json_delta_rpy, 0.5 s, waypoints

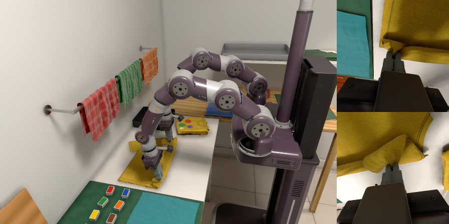R 468 -19 836, -13 0 -99, -1 -100 0, 4. L 448 242 812, -22 0 -98, 0 -100 0, 6. Base. Camera 156 988 1565, 26 -84 -48, -96 -27 -5

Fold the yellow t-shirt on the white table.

{"right": {"position": {"x": -71.9, "y": 0.1, "z": 32.8}, "rotation": {"roll": -0.2, "pitch": -2.8, "yaw": 0.0}, "grip": 0.01}, "left": {"position": {"x": -41.6, "y": 1.1, "z": 14.1}, "rotation": {"roll": 0.1, "pitch": -6.0, "yaw": 0.0}, "grip": 0.07}, "base": {"forward": 0.1, "left": -0.1, "turn_left": 0.0}}
